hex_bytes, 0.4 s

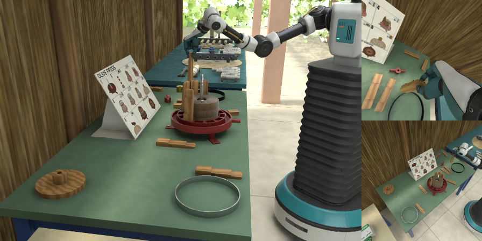R 52 310 1746, 1 100 1, -90 0 43, 0, tips 15 35 124, 16 55 125, 7 45 62, -10 43 56, -22 41 51. Base. Camera 560, 0 36 93, 100 0 0

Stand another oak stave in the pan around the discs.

7E37F97F47FF807800FF480080080080080080080080080080080080080080080086582A819
